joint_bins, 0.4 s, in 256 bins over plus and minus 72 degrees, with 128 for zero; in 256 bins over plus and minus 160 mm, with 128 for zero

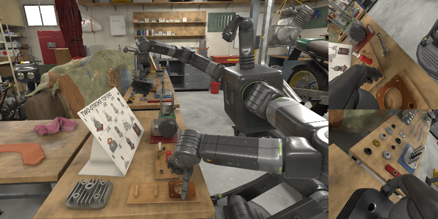R joints 125 42 -101 74 -95 112 -73, 557 -344 272, -4 23 -97, 13 -96 -23, 34, tips 12 23 124, 25 71 125, 11 73 125, -10 43 56, -22 42 51. L joints 123 95 -125 118 117 -63 -75, 340 340 46, 12 1 -99, -5 100 0, 96, tips 15 12 123, 21 -106 124, 4 -107 125, -12 -107 122, -28 -104 102. Torso joints 204. Base. Camera 370 893 499, 4 -94 -33, -100 -4 -2

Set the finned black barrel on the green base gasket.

157 123 103 145 155 127 144 46 127 128 128 128 128 128 128 128 128 128 128 128 128 128 128 128 128 128 128 128 128 128 255 128 128 128 128 128 128 128 128 128 128 128 128 128 128 128 128 128 128 128
